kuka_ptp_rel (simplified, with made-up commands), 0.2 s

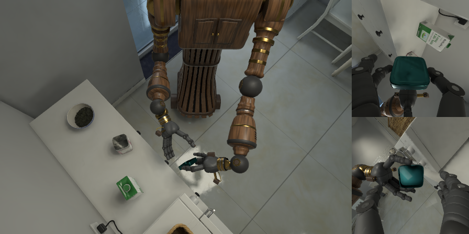R joints 0 4 108 50 -40 86, 632 -143 188, 85 48 -20, 26 -73 -63, 125, tips 0 -72 145, 23 71 146, 0 71 147, -23 71 147. L joints 54 -12 34 -129 83 -59, 696 -100 175, -5 -85 -53, 45 -49 75, 74, tips 0 46 145, 23 -77 145, 0 -46 146, -23 -77 145. Torso joints 808. Camera 828 -159 1249, -32 -1 -95, -2 100 0

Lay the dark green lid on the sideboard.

R: PTP_REL {A1 -0.06, A2 0.03, A3 0.06, A4 -0.03, A5 0.02, A6 0.05}
R: GRIP(126.1)
L: PTP_REL {A1 -0.57, A2 -0.22, A3 1.12, A4 -0.27, A5 0.29, A6 0.50}
L: GRIP(59.5)
